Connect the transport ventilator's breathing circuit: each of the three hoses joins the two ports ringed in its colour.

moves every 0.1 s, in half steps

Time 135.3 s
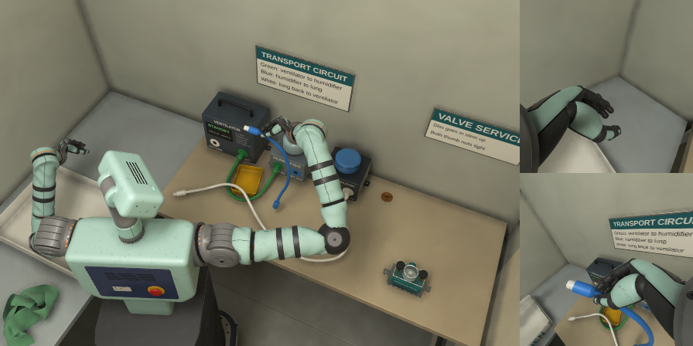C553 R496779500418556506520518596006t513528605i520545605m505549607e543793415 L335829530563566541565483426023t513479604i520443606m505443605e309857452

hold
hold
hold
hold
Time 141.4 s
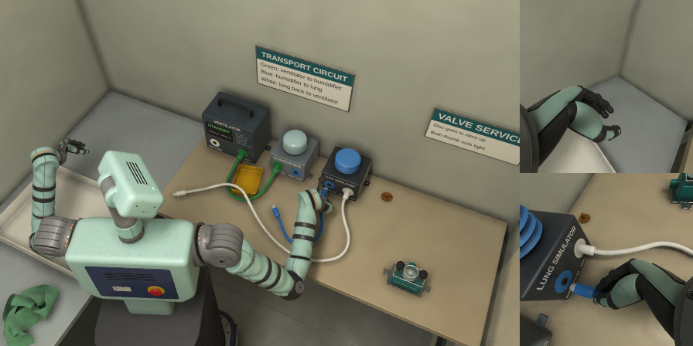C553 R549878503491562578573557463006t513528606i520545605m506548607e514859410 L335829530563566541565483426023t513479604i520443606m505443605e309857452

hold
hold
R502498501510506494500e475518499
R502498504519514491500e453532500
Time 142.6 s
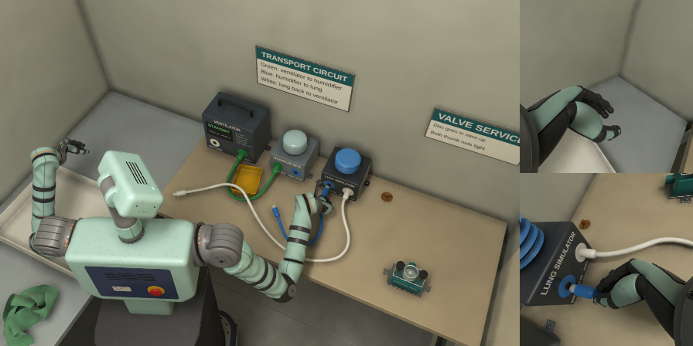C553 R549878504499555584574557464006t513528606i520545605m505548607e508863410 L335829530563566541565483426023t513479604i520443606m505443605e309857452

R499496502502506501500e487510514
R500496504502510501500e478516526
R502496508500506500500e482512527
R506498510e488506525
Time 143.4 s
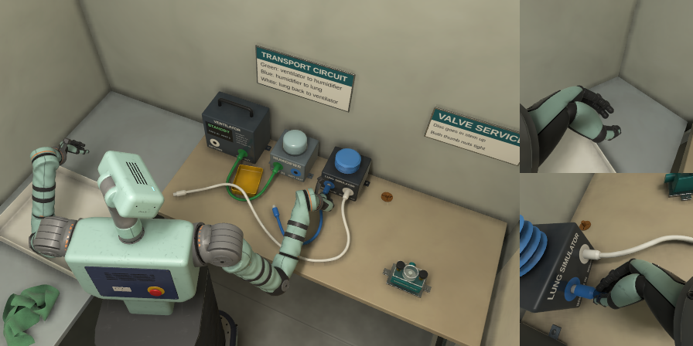C553 R551877507502555584572557461006t513528606i520545605m505548607e503866417 L335829530563566541565483426023t513479604i520443606m505443605e309857452

Rt501513496i499496499m500492496
Rt501515496m500491496
R501498503t501517494i499495498m499490495
R504498509t501518494i499494498m499489495
R507498516t501520493i499494497
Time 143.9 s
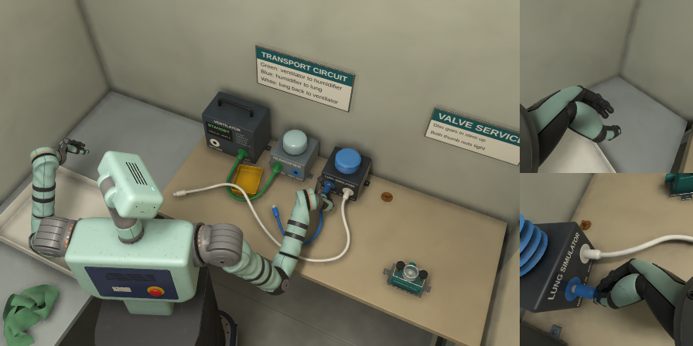C553 R551878508502555584572557461005t513528606i520544605m506548607e503866418 L334829530563566541565483426023t513479604i520443606m505443605e309857453

R508498521
R508500521
R507498523t501517494i499495498
R505500526t501512497i499498500m498492497
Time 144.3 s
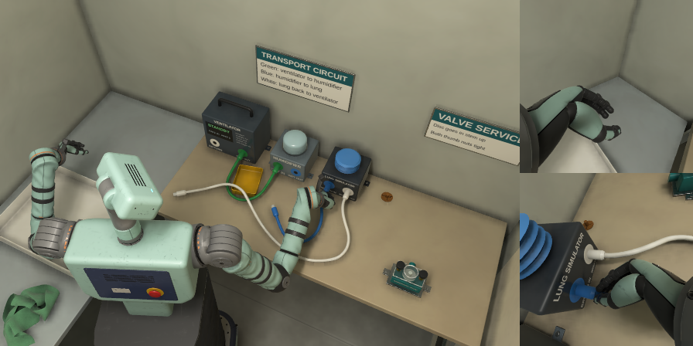C553 R552878510502555584572557461005t513529606i520544605m507548607e504865421 L334829529563566541565483426023t513479604i520443606m505443605e309857452

R505502524
R506502522
R507502520i500498499
R508502518
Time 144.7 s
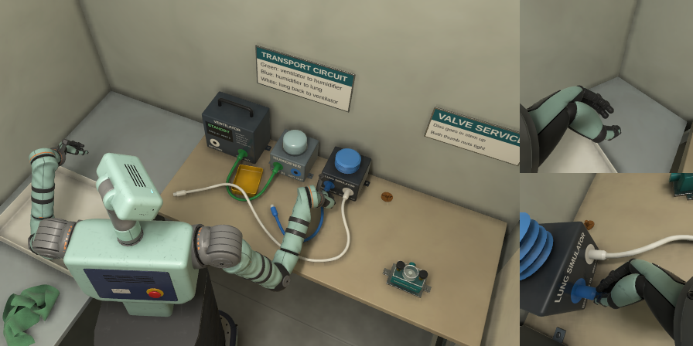C553 R553878511502555584572557460005t512528606i519543605m505548607e504865421 L334829529563565541565483426023t513479604i520443606m505443605e309857452

R508500518
R504498516
R500496507
R497496498
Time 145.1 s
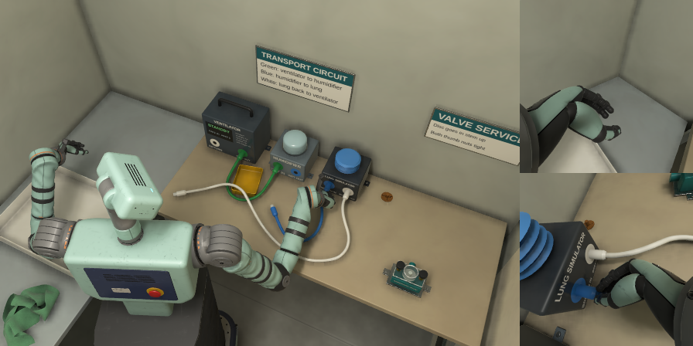C553 R552878510502555584572557461005t512529606i520544605m504548607e504865421 L334829529563566541565483426023t513479604i520443606m505443605e309857452

R496496495
R497496494t501514496i499497499m500491496
Rt501515495i499496499m500490496
R498494496t501516494m500489495
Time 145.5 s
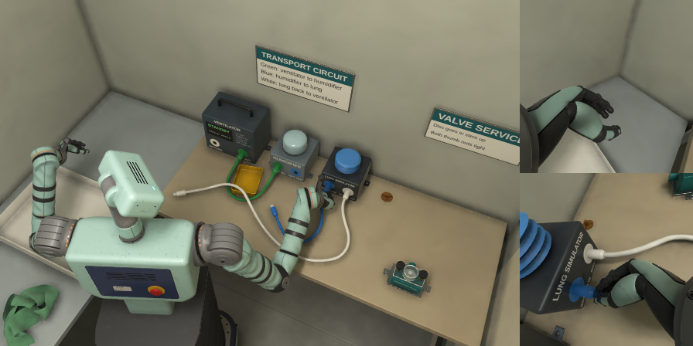C553 R552878510502555584572557461005t512529606i520544605m505549607e503866419 L335829530563566541565483426023t513479604i520443606m505443605e309857453

Rt501515495m500490495
Rt501514496i499497499m500490496
hold
Rt501509497i500501500m500495497
R499496495t500500498i500508500m500502498
Rt500494499i500513500m500507498
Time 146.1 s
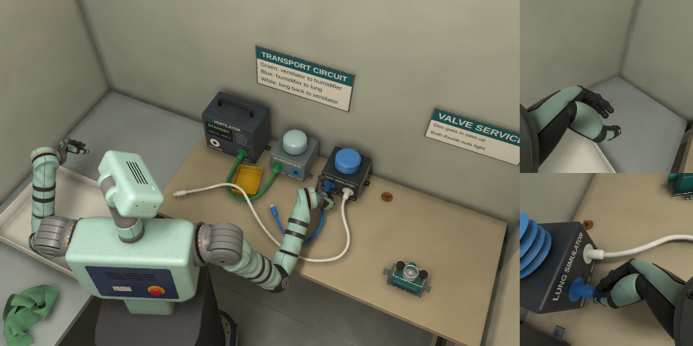C553 R552878510502554584572557461006t513529605i520545605m506550607e503866419 L335829530563566541565483426023t513479604i520443606m505443605e309857452

Rt500492499i500513500m499507498
Ri500509500m499507498
Rt500496500i500503500m500503500
hold
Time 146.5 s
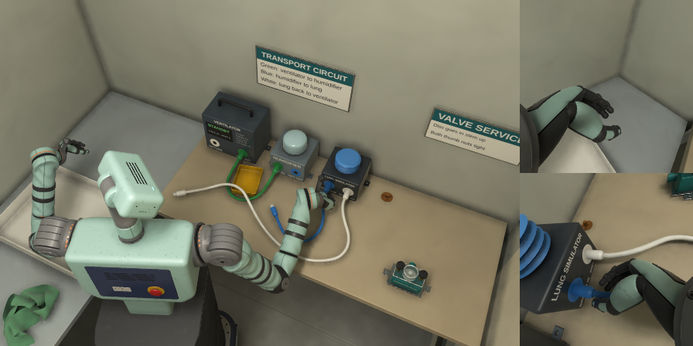C553 R552877509502555584572557461024t513521604i520557605m505558605e503866419 L335829530563566541565483426023t513479604i520443606m505443605e309857452

hold
hold
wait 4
R501494498
R508480491
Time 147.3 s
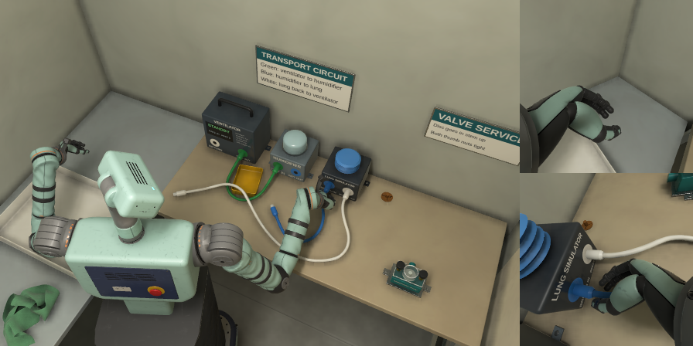C553 R552877509502555584572557461024t513521605i520557605m506557605e503866419 L335829530563566541565483426023t513479604i520443606m505443605e309857452

R514462480e516490493
R508444467500494496500
R495436460499486490500
R478454466497478485500
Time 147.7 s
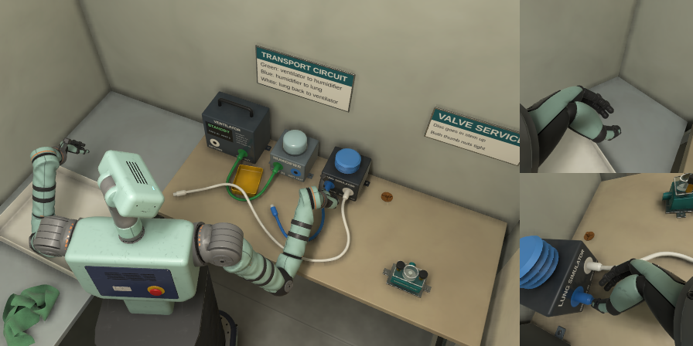C553 R553868504501555584575556463024t513521605i520557605m506557605e506864415 L335829530563566541565483426023t513479604i520443606m505443605e309857452

R460476477499470481500
R453488482500468479500
R452492483500468479500
R452494483500468479500e500490444
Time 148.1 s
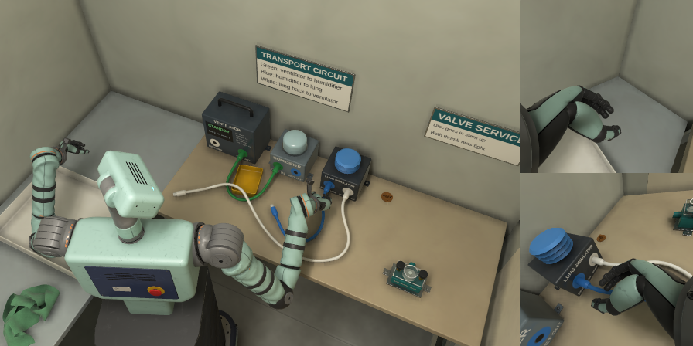C553 R543864499489556582590541483024t513521605i520557605m506557605e506864404 L335829530563566541565483426023t513479604i520443606m505443605e309857452

R452494483500468479500e502488445
R452492483500468479500e502486450
R452492483499468478500
R452492483499468478500
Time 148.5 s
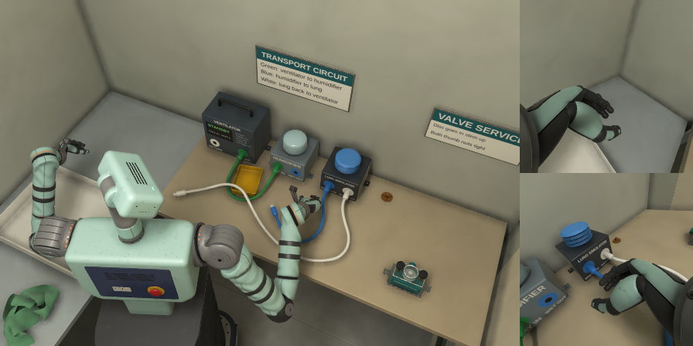C553 R533863496481559579596527503024t513521605i520557605m506557605e506861392 L335829530563566541565483426023t513479604i520443606m505443605e309857452

R452492483499468481500
R452494483499470481500
R452498483500470479500
R454508484500468479500
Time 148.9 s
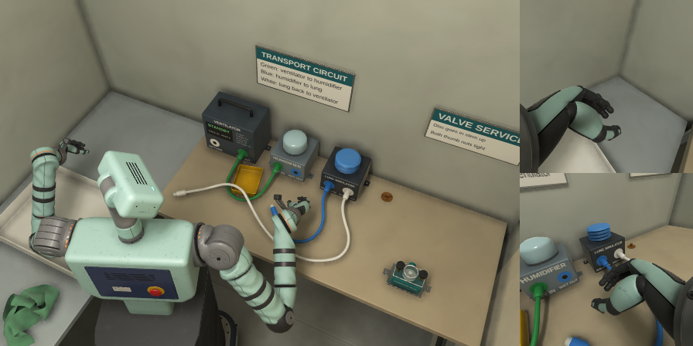C553 R522862492473563572596512525024t513521605i520557605m506557605e505857383 L335829530563566541565483426023t513479604i520443606m505443605e309857452

R456520484499468481500
R463532483499468481500
R470542485499470481500
R473550487499478486500
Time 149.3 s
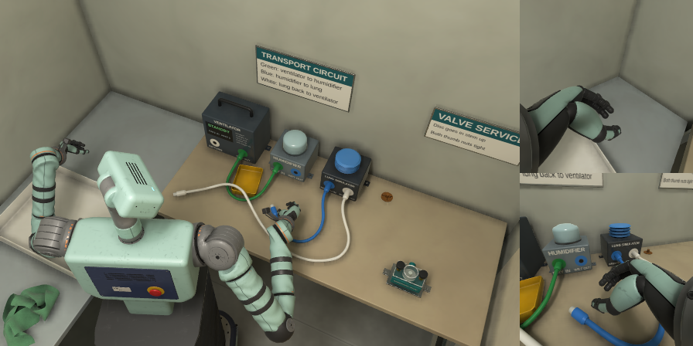C553 R513869489467569565588497548024t513521605i520557605m506557605e505852375 L334829530563566541565483426023t513479604i520443606m505443605e309857452

R479550488500488493500e487496483
R488530493
hold
hold
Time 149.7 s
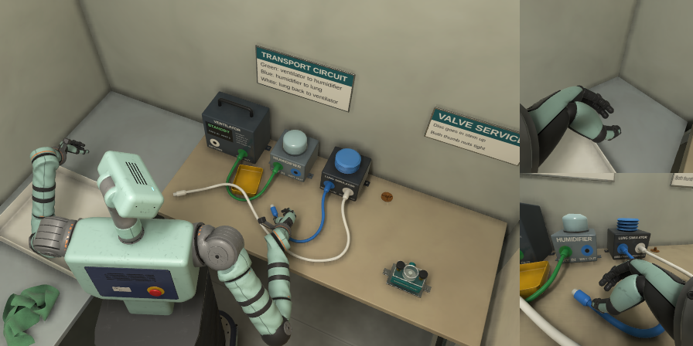C553 R509877487465570562583493555024t513521605i520557605m506557605e503852373 L335829530563566541565483426023t513479604i520443606m505443605e309857452

R501496498
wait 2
R496514507
R492530514500502500500
R491534516
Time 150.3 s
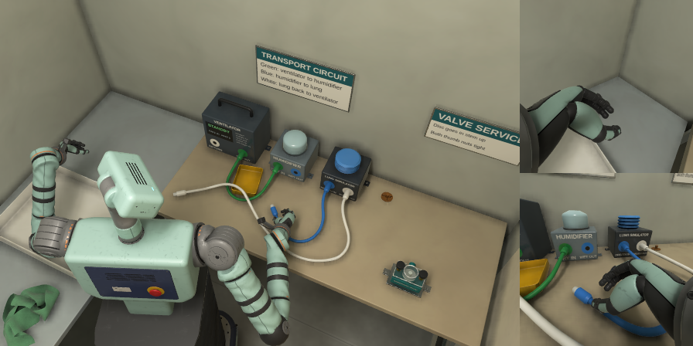C553 R508881488466570562584493554024t513521605i520557605m506557605e501855374 L335829530563566541565483426023t513479604i520443606m505443605e309857452

R492534514500502500500
R493530512
R494522510
R496512502
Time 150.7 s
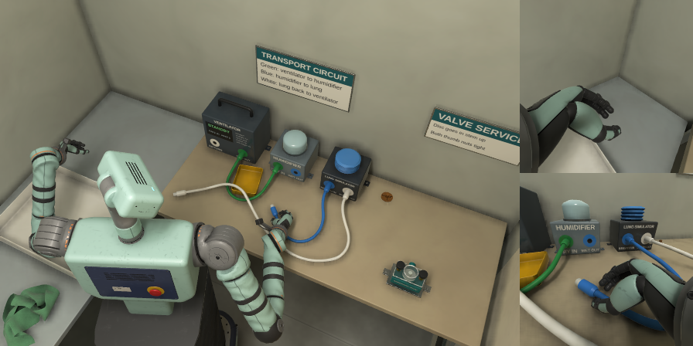C553 R507888491466570562584493554024t513521605i520557605m506557605e497859377 L334829530563566541565483426023t513479604i520443606m505443605e309857452

R498502499
hold
Rt500504500i500498500m499497500
Rt500506500i500496500m499495500
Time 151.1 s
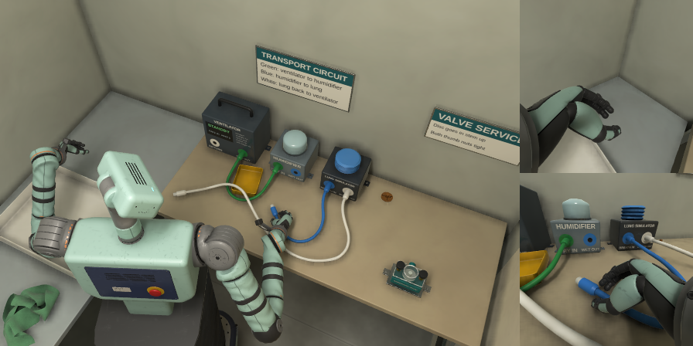C553 R507888491466570563584493554024t513521605i520557605m506558605e496859378 L334829530563566541565483426023t513479604i520443606m505443605e309857452

Ri500496500
Rt500505500i500496500m500495500
Rt500505500i500496500m500494500
Rt500505500i500496500m500494500
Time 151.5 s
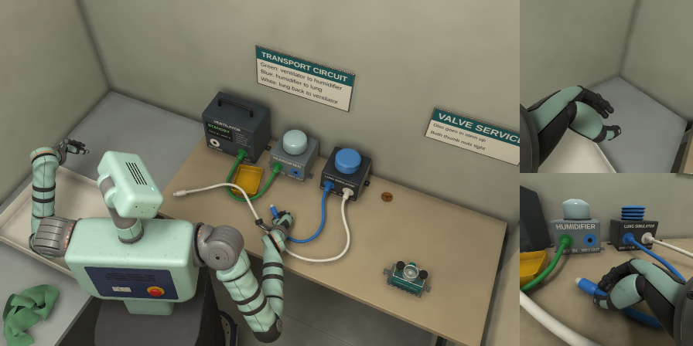C553 R507888491466570563584493554013t513528605i520552605m506555606e496859378 L334829530563566541565483426023t513479604i520443606m505443605e309857452

Rt500505500i500499500m499494500
Rt500506500i500501500m499493499
Rt500506500m499493499
Rt500507500m499492499
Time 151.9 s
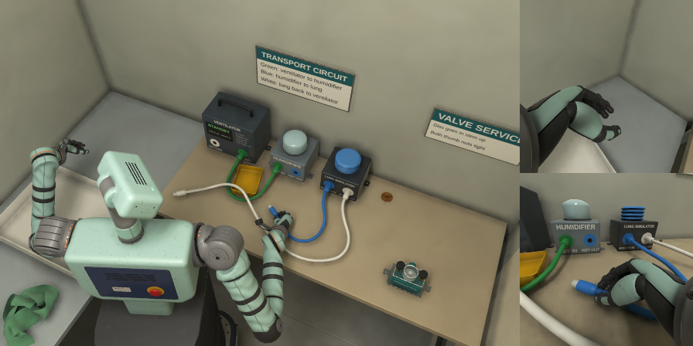C553 R507888491466570563584493553009t513531605i520552605m506553607e496859377 L334829530563566541565483426023t513479604i520443606m505443605e309857452

Rt500504499i500499500m499496498
Rt500510496i499495499m499492496
Rt501516494i499492498m499488495
Rt501518493i499491498m499487495
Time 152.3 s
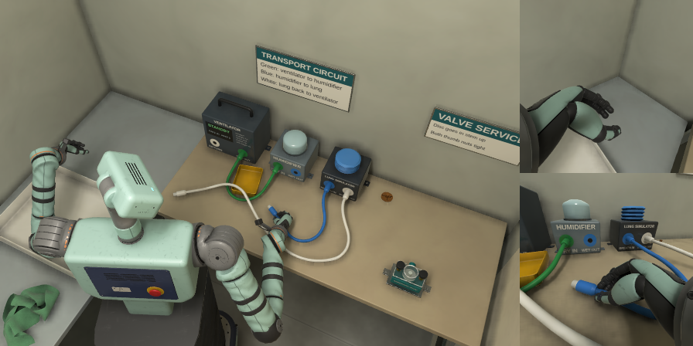C553 R507888491466570563584493553007t513532606i520550605m506553607e496859377 L334829530563566541565483426023t513479604i520443606m505443605e309857452

hold
Ri499493498
hold
hold
hold
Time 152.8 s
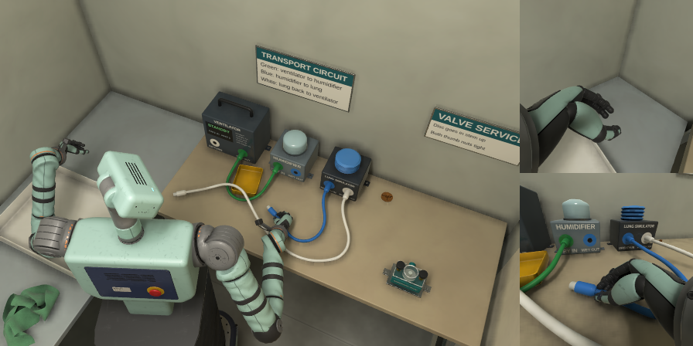C553 R507888491466570563584493553006t513532606i520548605m507553607e496859377 L334829530563566541565483426023t513479604i520443606m505443605e309857452

hold
hold
hold
R500498500500500500500
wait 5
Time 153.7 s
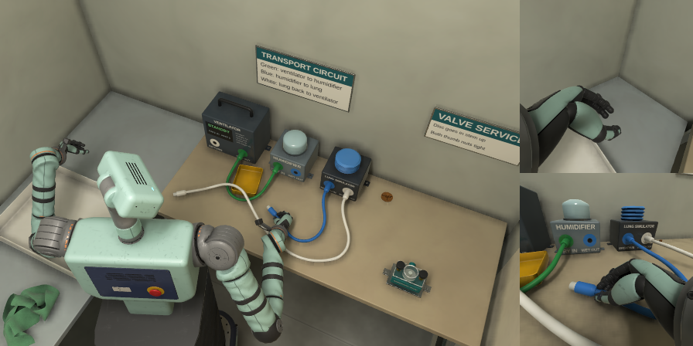C553 R507888491466570563584493553006t513532606i520548605m507552607e496859377 L334829530563566541565483426023t513479604i520443606m505443605e309857452

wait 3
Rt501510496i499498499m498493496
R500500500t500498499i500504500m499500498
Rt500490499i500508500m499504498
Rt500489499i500509500m499505498
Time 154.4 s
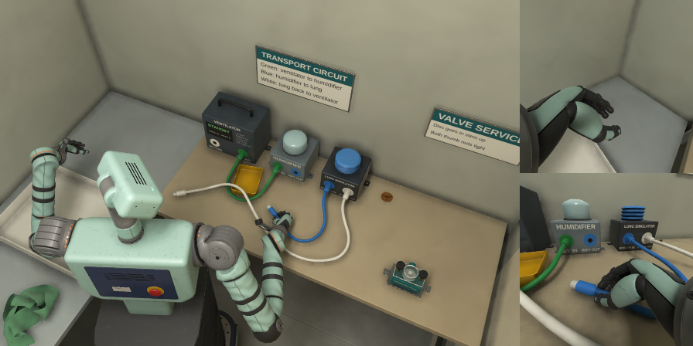C553 R507888491466570563584493553013t513528605i520553605m506554605e496859378 L334829530563566541565483426023t513479604i520443606m505443605e309857452

R501500498i500508500m499505499
Rt500496500i500503500m499504500
Rm499503501
hold
Ri500499500
Rm500502501
hold
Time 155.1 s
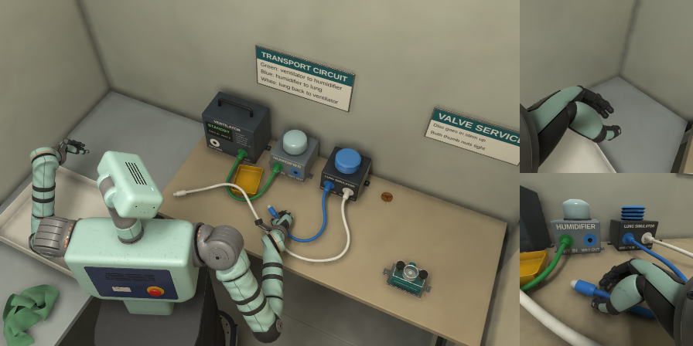C553 R507888491466570563584493553023t513521605i520557605m505557604e496859377 L334829530563566541565483426023t513479604i520443606m505443605e309857452

R500498500497500501500
R500498500491500495500m500502502
R499498502484500491500
R499500502483502490500
